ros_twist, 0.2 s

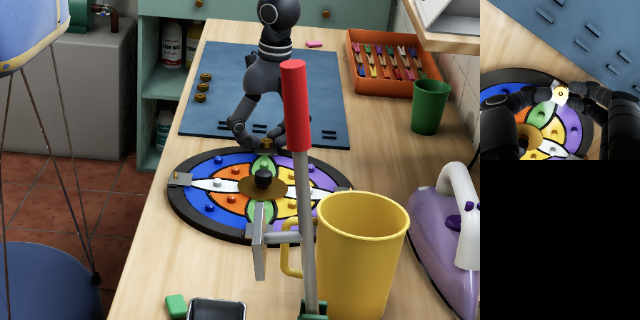R 709 -246 864, -1 0 -100, 79 62 0, 23, tips 0 -24 158, 15 22 160, -15 22 160. Base. Camera 869 -1579 1522, -14 88 -46, 98 19 7

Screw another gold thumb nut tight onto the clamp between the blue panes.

twist: {linear: {x: 0.002, y: 0.001, z: 0.022}, angular: {x: 0.00, y: 0.00, z: 0.00}}
gripper: {position: 0.026}
thumb: {thumb_x: 0.000, thumb_y: -0.010, thumb_z: -0.001}
index: {index_x: 0.000, index_y: 0.012, index_z: -0.002}
middle: {middle_x: 0.000, middle_y: 0.007, middle_z: -0.002}
cmd_vel: {linear: {x: 0.000, y: 0.000}, angular: {z: 0.00}}
